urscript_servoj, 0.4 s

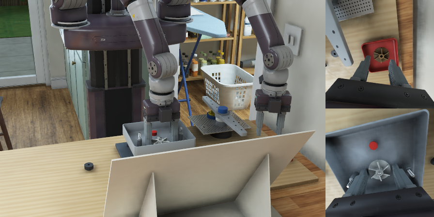R joints -24 58 23 65 0 34 24, 498 4 956, 0 0 -100, 0 100 0, 64. L joints 15 62 20 58 0 40 -37, 552 321 970, 1 0 -100, 38 93 1, 48. Torso joints 891. Base. Camera 1502 -314 1519, -87 28 -40, 30 95 2
servoj([-0.4160, 1.0172, 0.4002, 1.1391, -0.0045, 0.5857, 0.4204]) # right
rq_move(83) # right
servoj([0.2610, 1.0761, 0.3481, 1.0079, -0.0036, 0.6988, -0.6457]) # left
rq_move(126) # left
set_torso([0.891])
set_base([0.000, 0.000, 0.0000])

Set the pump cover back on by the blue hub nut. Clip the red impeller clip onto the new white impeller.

servoj([-0.4165, 0.9927, 0.4034, 1.1571, -0.0028, 0.5866, 0.4178]) # right
servoj([0.2283, 0.7026, 0.5274, 1.3926, -0.0100, 0.5093, -1.1888]) # left
set_base([0.000, 0.000, -0.0003])
